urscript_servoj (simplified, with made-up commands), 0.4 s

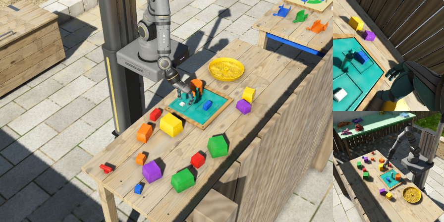R joints 12 17 -24 139 -79 -29 47, 381 -135 107, 0 1 -100, 100 8 1, 38, tips 13 14 104, 18 64 106, 3 65 105. Torso joints 576. Base. Camera 1179 -1238 1335, -46 56 -69, 78 63 -2
servoj([0.2101, 0.2943, -0.4226, 2.4268, -1.3708, -0.5144, 0.8282])
rq_move(134)
set_thumb([0.013, 0.014, 0.104])
set_index([0.018, 0.064, 0.106])
set_middle([0.003, 0.065, 0.105])
set_torso([0.576])
set_base([0.000, 0.000, 0.0000])

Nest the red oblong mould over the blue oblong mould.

servoj([0.4629, 0.3415, -0.6117, 2.4312, -1.6415, -0.7666, 0.7079])
rq_move(133)
set_index([0.018, 0.065, 0.106])
set_base([0.000, 0.000, -0.0001])
